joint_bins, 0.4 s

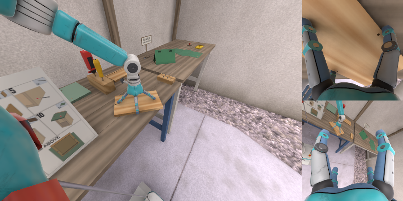R joints 37 66 17 104 -59 92 -111, 398 -327 1435, 27 85 -46, 94 -34 -6, 126, tips 0 -73 123, 72 0 123, 0 72 123, -72 0 123. L joints 50 52 -86 79 74 -54 -94, 434 349 860, 0 0 -100, 72 69 0, 126, tips 0 82 118, 97 0 108, 0 -78 119, -99 0 106. Torso joints 644. Base. Head 35 42. Camera 144 48 1245, 61 43 -67, 57 -82 0

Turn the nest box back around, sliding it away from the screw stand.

128 128 128 128 128 128 128 255 128 128 128 128 128 128 128 128 128 128 128 128 126 139 120 151 117 133 89 255 128 128 128 128 128 128 128 128 128 128 128 128 128 128 128 128 128 128
